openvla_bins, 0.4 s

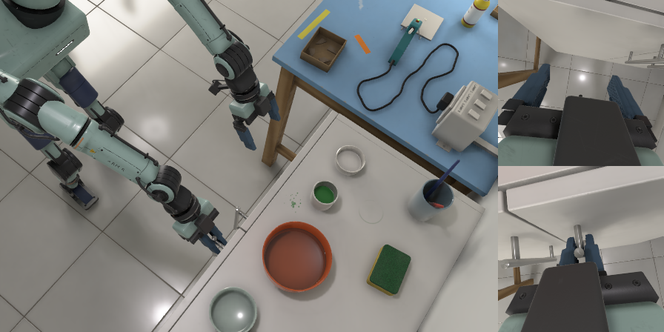R -77 190 1150, 48 67 56, -60 72 -36, 16. L 33 -89 1176, 30 61 73, -59 72 -36, 94. Camera 1851, 6 -40 -91

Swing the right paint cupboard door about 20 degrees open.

122 124 129 130 123 124 0 128 128 128 128 128 128 255
